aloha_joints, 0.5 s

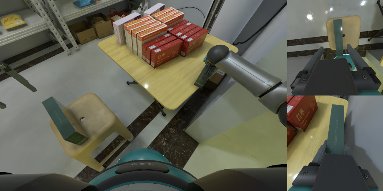R joints 40 47 -49 86 15 -73 75, 545 -380 642, 55 -46 -70, -64 -77 0, 48. L joints 54 95 -56 113 92 -88 63, 290 409 754, -1 0 -100, 69 -72 0, 80. Torso joints 37. Head -1 57. Camera 80 -2 1072, 54 -1 -84, -2 -100 0
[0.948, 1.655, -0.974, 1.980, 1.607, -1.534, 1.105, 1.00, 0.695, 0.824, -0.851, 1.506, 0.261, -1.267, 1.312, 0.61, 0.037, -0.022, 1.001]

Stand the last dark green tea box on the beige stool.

[0.948, 1.655, -0.975, 1.980, 1.607, -1.534, 1.104, 1.00, 0.726, 0.845, -0.827, 1.572, 0.296, -1.342, 1.283, 0.48, 0.037, -0.022, 1.004]
